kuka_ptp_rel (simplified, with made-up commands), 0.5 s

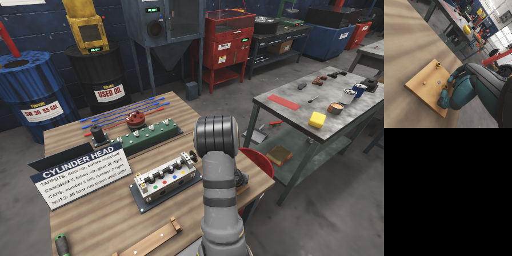R joints 24 36 -20 129 -116 18 165, 283 -313 14, 0 1 -100, 0 -100 -1, 13, tips 14 22 91, 14 57 92, 6 37 62. Torso joints 592. Base. Camera 10 112 753, 64 -41 -65, -54 -84 0

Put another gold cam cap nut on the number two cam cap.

PTP_REL {A1 0.74, A2 -0.05, A3 0.71, A4 -0.03, A5 0.08, A6 0.36, A7 -0.37}
GRIP(8.2)
SET_thumb({thumb_x 0.1, thumb_y 5.3, thumb_z -0.2})
SET_index({index_x 0.0, index_y -4.6, index_z -0.2})
